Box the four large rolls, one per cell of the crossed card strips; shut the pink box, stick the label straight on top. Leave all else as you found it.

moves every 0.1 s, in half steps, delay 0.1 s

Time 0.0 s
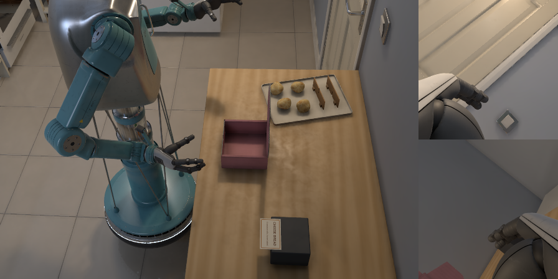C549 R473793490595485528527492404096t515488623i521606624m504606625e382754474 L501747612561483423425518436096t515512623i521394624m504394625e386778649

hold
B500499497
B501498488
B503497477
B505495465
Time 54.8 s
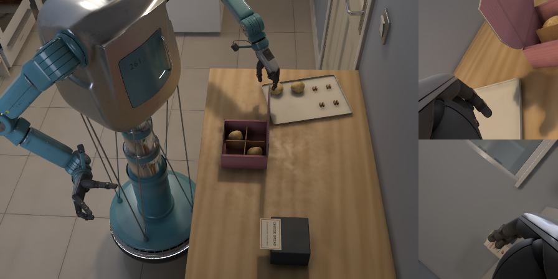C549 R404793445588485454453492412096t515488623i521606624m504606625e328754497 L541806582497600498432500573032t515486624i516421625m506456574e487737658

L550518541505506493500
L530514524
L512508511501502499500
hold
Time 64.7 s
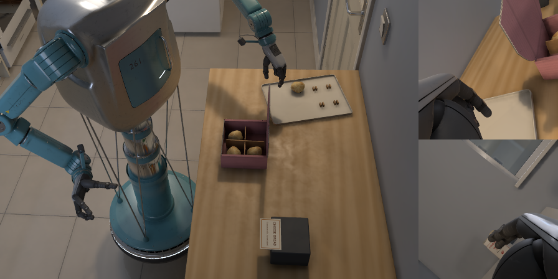C549 R404793445588485454453492412096t515488623i521606624m504606625e328754497 L544800577496600493434502575032t515486624i515421626m506457574e492733657

L592528546506500495500
L588530542506500495500
L573530534507502496500
L550526523507502496500
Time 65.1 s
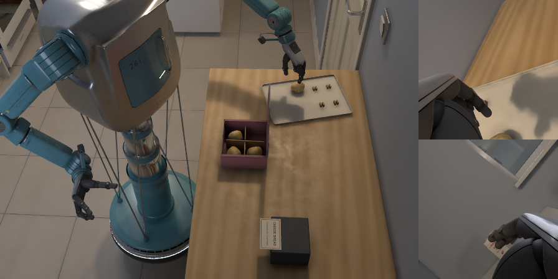C549 R404793445588485454453492412096t515488623i521606624m504606625e328754497 L565807588498600497434501575032t515486624i515420626m506457574e498737651

L528518513507502496500
hold
hold
L500500500
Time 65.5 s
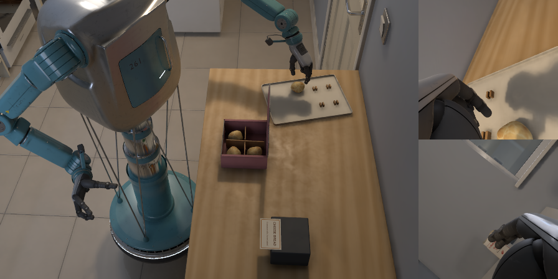C549 R404793445588485454453492412096t515488623i521606624m504606625e328754497 L569809590500600500435500576032t515486624i515420626m506457574e499739648

hold
L500502500t500503500i500497500
L499516499t500508500i500492500
L499532499
L500544497
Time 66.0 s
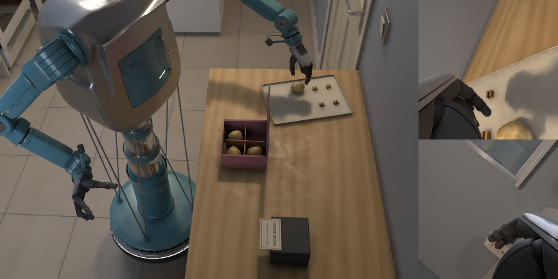C549 R404793445588485454453492412096t515488623i521606624m504606625e328754497 L569811590500600501435500576036t515489625i515418626m506457574e499740648

L499548499t500502500
L499542499
L500530500
L500516500
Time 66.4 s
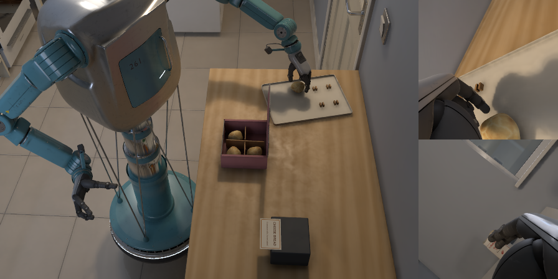C549 R404793445588485454453492412096t515488623i521606624m504606625e328754497 L568820589500600500435500576044t515494624i515413626m506457574e498746644

hold
hold
hold
Lt500496500i500504500
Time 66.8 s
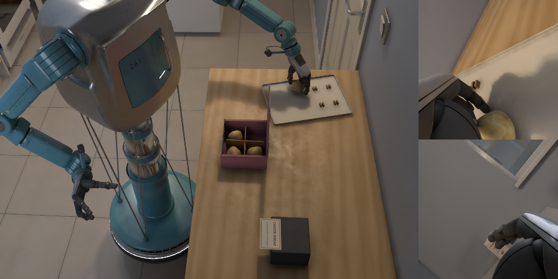C549 R404793445588485454453492412096t515488623i521606624m504606625e328754497 L568822589500600501435500576044t515494625i515413626m506457574e498747643

hold
Lt500496500i500504500
Lt500496500i500505500
Li500505500
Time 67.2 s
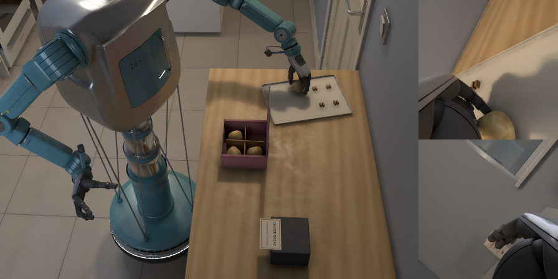C549 R404793445588485454453492412096t515488623i521606624m504606625e328754497 L568822589500600501435500576038t515490625i515417626m506457574e498747643

Lt500497500i500505500
Lt500497500i500505500
Lt500497500i500505500
Lt500496500i500505500
Lt500498500i500503500
Lt501494499i501506499m500500498
